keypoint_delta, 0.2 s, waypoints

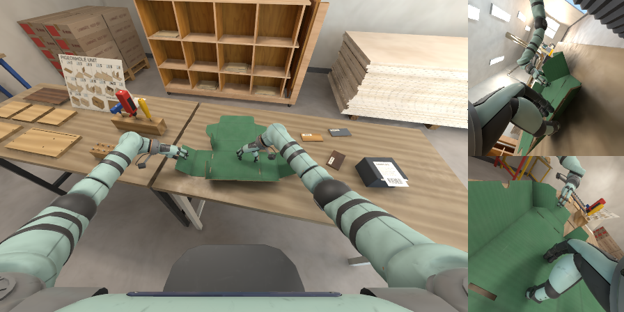R 65 594 455, -1 100 1, -98 -1 21, 59, tips 13 2 104, 17 73 105, 3 74 105. L -231 563 440, 37 89 25, -93 37 4, 17, tips 12 -19 105, 17 -47 106, 4 -49 105. Base. Head 0 49. Camera 609, 0 78 62, 100 0 0

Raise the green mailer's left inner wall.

R499514499498499499507501497t499504500i501502501m500500501 L502498502516494499484506501t502484496i499515495m500508498 B500500500
